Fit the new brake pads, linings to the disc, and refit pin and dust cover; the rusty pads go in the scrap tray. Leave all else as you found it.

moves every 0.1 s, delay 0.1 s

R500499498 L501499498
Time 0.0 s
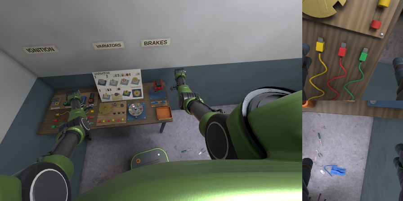C560 R562713388500600500474500597126t500425646i512574647m488574647e554629323 L370713336500600500526500403126t500575645i512426647m488426647e410629283

B501496497
B503484490
B506469481
B508456473
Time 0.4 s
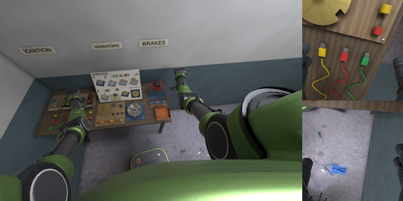C560 R564712389501600500474500597126t500425646i512574647m488574647e555629324 L371714337501600500526500403126t500575645i512426647m488426647e411630284

L508496503 B509448467
B509445465
B508448467
B507456472
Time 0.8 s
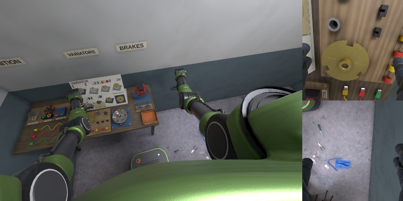C560 R562714387500600499474501597126t500425646i512574647m488574647e549629321 L370713336500600499526500403126t500575645i512426647m488426647e405629280

B505469480
B503484489
hold
hold
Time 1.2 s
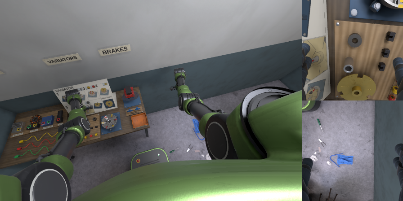C560 R560713387499600500474500597126t500425646i512574647m488574647e551630321 L367713335499600500526500403126t500575645i512426647m488426647e406629282

hold
hold
hold
hold
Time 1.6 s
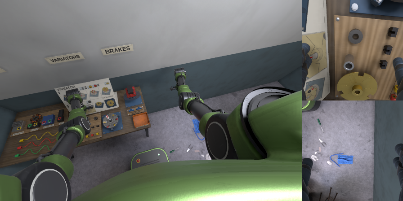C560 R563713388500600500474500597126t500425646i512574647m488574647e556629323 L370713336500600500526500403126t500575645i512426647m488426647e411629284

hold
hold
hold
hold
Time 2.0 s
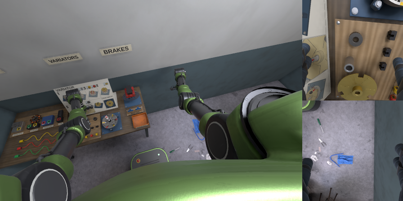C560 R562713388500600500474500597126t500425646i512574647m488574647e553629322 L369713336500600500526500403126t500575645i512426647m488426647e409629283

L500499498
R501499499
hold
R500500499t500505500i500495500m500495500 L501498499500501499500t500495500i500505500m500505500
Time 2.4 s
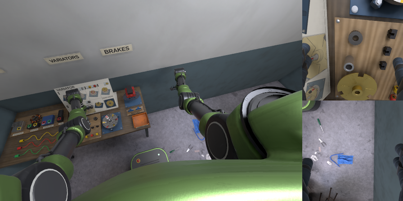C560 R562713388500600500474500597126t500425646i512574647m488574647e554629323 L370713336500600500526500403126t500575645i512426647m488426647e410629284

R497501499497500502500t500512500i500488500m500488500 L500494498497504493500t500488500i500512500m500512500
R494502499494500504500 L499491497496508486500t500488500i500512500m500512500
R490503498494500508500t500511499i500490499m500490499 L499488496500514480500t500489500i500511500m500511500
R487504498496500512500t500511499i500490499m500490499 L499487495506520476500t500489500i500511500m500511500
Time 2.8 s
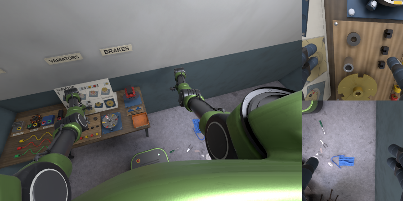C560 R561714388498600496474503596109t500436646i512562647m488562647e554626326 L369712336508600497521495402109t500564646i512438647m488438647e407625287

R484506497499500515500t500511500i500489500m500489500 L500486494513522473500t500489500i500511500m500511500
R482506496501501516500t500512500i500488500m500488500 L500485493518522472500t500489500i500511500m500511500
R478505495502505514500t500513500i500487500m500487500 L501484492522520472500t500489500i500511500m500511500
R473505495502510511500t500504500i500497500m500497500 L502483492524517472500t500489500i500510500m500510500
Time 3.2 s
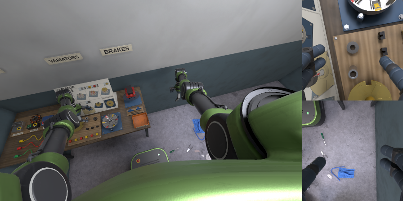C560 R556716388482598494474501597083t500449645i512550647m488550647e556619332 L370708335537593505498506400084t500551646i512450647m488450647e400619287

R469504494501513511500t500516499i500488500m500488500 L503482492526513472500t500491500
R466503494500514512500t500502500i500499500m500499500 L504480493528509472500t500499500i500502500m500502500
R467501494500513515500t500516498i500487499m500487499 L505478493529504472500t500494499i500505499m500505499
R469499494500511517500t500497500i500499500m500499500 L507478494530500473500t500482497i500515498m500515498
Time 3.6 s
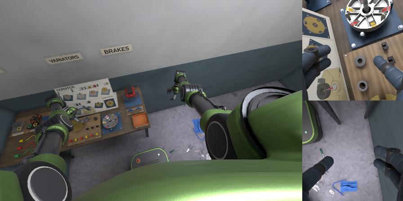C560 R546718387470595498487498599064t500460645i512541647m488541647e556621330 L371702334565573522491536407068t500543646i512457647m488457647e394620282

R472497494501509519500 L508478494531495474500t500494500i500504500m500504500
R474495493501507520500i500504500m500504500 L510478495531492474500t500504500i500497500m500497500
R475493494501506521500 L511478496531489475500
R476492493501506521500 L513479497530487475500i500495500m500495500
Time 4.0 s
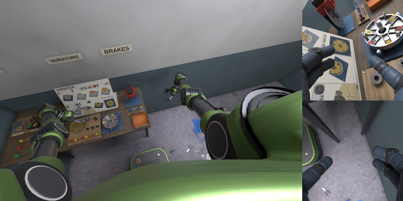C560 R536718386452588503498496600065t500458645i512540646m488540646e557625327 L374695333580541544509564424058t500537645i512462646m488462646e390623274

R478491493501506521500 L514480498529486475500
R480490493501505521500 L516481499529484476500
R482489493502505521500 L518480501527481477500
R484489493503504520500 L521481502523478480500
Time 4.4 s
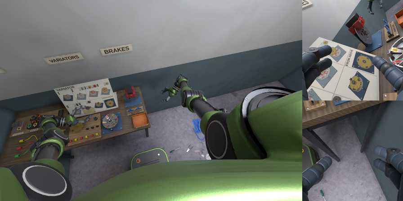C560 R528715385434575507505495600066t500458645i512541646m488541646e558627325 L378688334577502564538578451065t500541645i512459646m488459646e390627267

R487490493504504518500 L519483501513477486500
R490491494504503516500 L516485500502477493500
R491492494504503514500 L514487499494478498500
R491491494505504514500 L513488500488476502500
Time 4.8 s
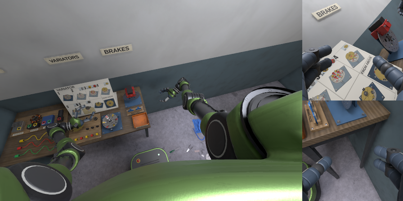C560 R523712384421560512510493599066t500458645i512541646m488541646e560630322 L383683335559484579558577473065t500542645i512459646m488459646e404642255

R489490494505504516500 L513489500483473504500
R488489493506505518500 L513488501478471506500
R488488493507505519500 L512488500476470507500
R489488492507505519500 L511488501474470508500
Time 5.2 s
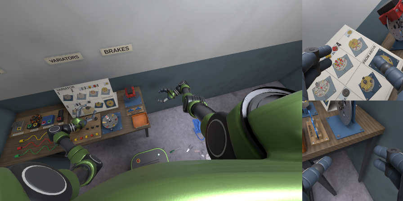C560 R520709383413545519516489598066t500458645i512541646m488541646e560632319 L386681336534504594562575475065t500542645i512459646m488459646e425652243

R489487491508506519500 L510489501474471509500
R489486492508506519500 L510489502473471509500
R488486491508506519500 L509490503473471509500
R488485491509507518500 L510490503473471508500
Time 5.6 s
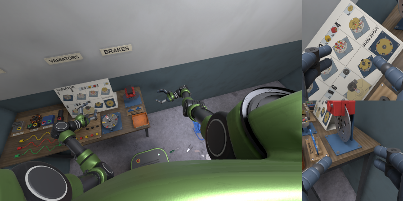C560 R516705381407524528525485596066t500458645i512541646m488541646e560636314 L388679337502534594563573472065t500542645i512459646m488459646e440655234

R488485490509507518500 L510490504473471508500
R488483490508508516500 L512489505473470507500
R488481490507510513500 L513489506473470506500
R488480489502512506500 L519487510476470503500
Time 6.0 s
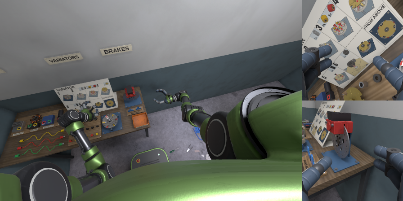C560 R512699378407504536535482592066t500458645i512541646m488541646e559640308 L391677339471559575566570471065t500542645i512459646m488459646e443655232

R489479489497513499500 L526484513481470498500
R491479489493512494500 L538481520488472491500
R492481490490511490500 L551479527495475483500
R494482491489511488500 L563480535498477478500
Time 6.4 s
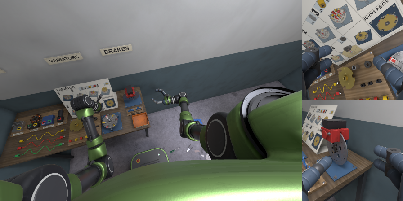C560 R509694376412506548547484587067t500458645i512541646m488541646e555650289 L400672343453573550576562480065t500542645i512459646m488459646e440654242

R494484493488510487500 L571482541499479475500
R495483492488510487500 L575485546498480474500
R494482492488510488500 L577489548498481474500
R493479490488510491500 L577492549499482474500
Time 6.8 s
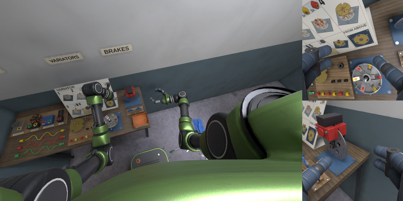C560 R507689374421525555554488583067t500458645i512541646m488541646e553653275 L421667357463584539591540499065t500542645i512459646m488459646e439651256

R493476488490509496500 L577496549501483475500
R493475487493507501500 L573499547502484477500
R494477488496505505500 L568501545502486479500
R494480490498504507500 L557502538502489482500
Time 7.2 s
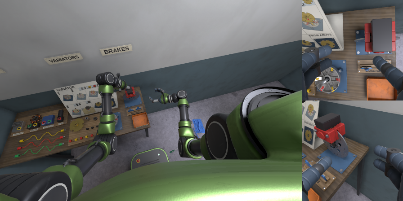C560 R505683371427535559561494579067t500458645i512541646m488541646e551654266 L446666372479592533597516517065t500542645i512459646m488459646e442646269

R495484492499503507500 L545502530501492485500
R497489494 L528502519501494490500
L515500510
L505500503
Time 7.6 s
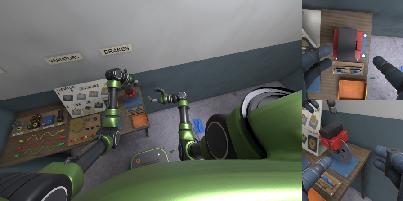C560 R503678369427532561564500577067t500458645i512541646m488541646e551655262 L460667381490594532597502526065t500542645i512459646m488459646e445642276

hold
hold
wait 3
R499499498 L499499498
hold
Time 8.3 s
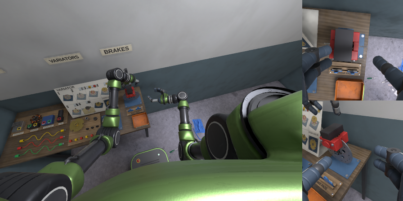C560 R503678369427531561564500577067t500458645i512541646m488541646e551655262 L461667382491594533596500527065t500542645i512459646m488459646e446642277

hold
L499499498
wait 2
L495508501497500499500t500498500i500502500m500502500
L490517504493500498500t500496500i500503500m500503500
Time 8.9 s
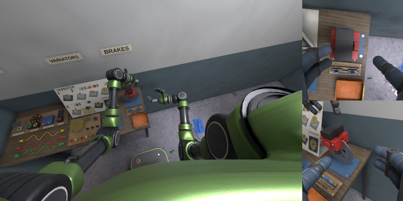C560 R503677368427531561564500577067t500458645i512541646m488541646e551655261 L460667382491594533596500527065t500542645i512459646m488459646e446642277

L485527507489500497500t500484498i500512499m500512499
R499499499 L483531509488499496500t500497500i500502500m500502500
L485530507490499497500t500485497i500512498m500512498
L489525505493500498500t500505501i500498501m500498501
